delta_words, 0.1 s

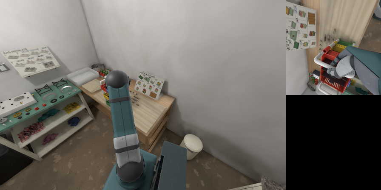R -205 576 814, -33 8 94, 15 99 -3, 2, tips 15 34 124, 16 60 126, 7 44 68. Base. Head -69 41. Camera 957, 0 66 76, 100 0 0

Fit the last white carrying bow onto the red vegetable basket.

R down 3 near 3 tipaway 0 close 2t501504499i500495499m500500500 B500500500
